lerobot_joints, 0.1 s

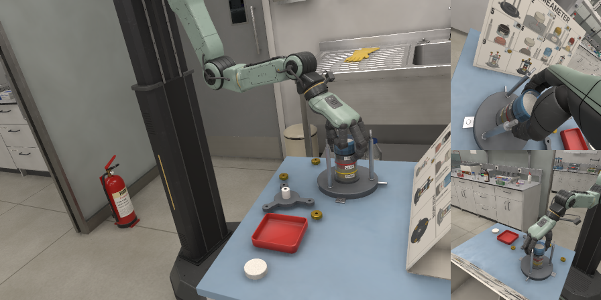R joints 7 15 87 -7 -65 12, 680 -77 107, 0 0 -100, 95 -31 0, 59, tips 20 17 149, 31 96 150, 8 96 150, -14 48 80. Torso joints 825. Base. Camera 1067 -914 562, -65 65 -40, 75 64 -19
{"j1.pos": 6.9, "j2.pos": 14.5, "j3.pos": 87.1, "j4.pos": -7.3, "j5.pos": -65.3, "j6.pos": 11.9, "grip.pos": 52, "thumb_x.pos": 19.7, "thumb_y.pos": 17.4, "thumb_z.pos": 148.7, "index_x.pos": 30.6, "index_y.pos": 96.0, "index_z.pos": 149.9, "middle_x.pos": 8.0, "middle_y.pos": 96.0, "middle_z.pos": 149.9, "ring_x.pos": -13.5, "ring_y.pos": 48.3, "ring_z.pos": 79.6, "t1.pos": 824.9, "forward.pos": 0.0, "left.pos": 0.0, "turn_left.pos": 0.0}

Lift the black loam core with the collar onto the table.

{"j1.pos": 6.9, "j2.pos": 14.5, "j3.pos": 87.0, "j4.pos": -7.3, "j5.pos": -65.3, "j6.pos": 11.9, "grip.pos": 46, "thumb_x.pos": 19.9, "thumb_y.pos": 19.7, "thumb_z.pos": 148.7, "index_x.pos": 30.6, "index_y.pos": 91.1, "index_z.pos": 149.9, "middle_x.pos": 8.0, "middle_y.pos": 91.1, "middle_z.pos": 149.9, "ring_x.pos": -13.6, "ring_y.pos": 48.0, "ring_z.pos": 79.7, "t1.pos": 824.9, "forward.pos": 0.1, "left.pos": 0.0, "turn_left.pos": 0.0}
